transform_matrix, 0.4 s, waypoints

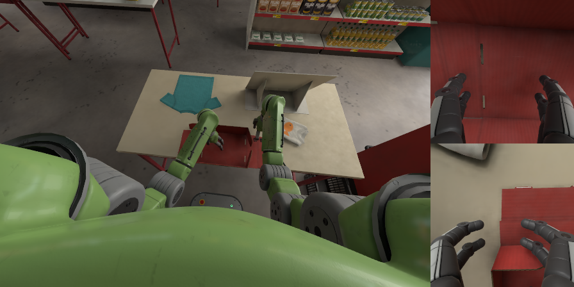R 529 -194 41, 0 0 -100, -100 -1 0, 60, tips 18 -37 138, 18 39 140, -18 39 140, -18 -39 140. L 428 77 29, -1 0 -100, 3 -100 0, 126, tips 19 73 147, 18 -71 148, -18 -68 148, -18 71 148. Base. Camera 95 6 780, 42 5 -91, 11 -99 0
right matrix: 0.007 -1.000 -0.002 0.529 -1.000 -0.007 0.000 -0.194 0.000 0.002 -1.000 0.041; gripper: 0.060; thumb: 0.018 -0.037 0.138; index: 0.018 0.039 0.140; middle: -0.018 0.039 0.140; ring: -0.018 -0.039 0.140
left matrix: 1.000 0.030 -0.009 0.428 0.030 -1.000 0.002 0.077 -0.008 -0.003 -1.000 0.029; gripper: 0.126; thumb: 0.019 0.073 0.147; index: 0.018 -0.071 0.148; middle: -0.018 -0.068 0.148; ring: -0.018 0.071 0.148
base: 0.000 0.000 0.000

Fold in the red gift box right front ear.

right matrix: 0.007 -1.000 -0.002 0.526 -1.000 -0.007 0.000 -0.196 0.000 0.002 -1.000 0.078; gripper: 0.113; thumb: 0.019 -0.067 0.146; index: 0.018 0.067 0.146; middle: -0.018 0.067 0.146; ring: -0.018 -0.068 0.146
left matrix: 0.990 -0.144 -0.006 0.434 -0.144 -0.990 0.004 0.093 -0.006 -0.003 -1.000 0.074; thumb: 0.019 0.074 0.147; index: 0.018 -0.073 0.147; middle: -0.018 -0.073 0.147; ring: -0.018 0.073 0.147
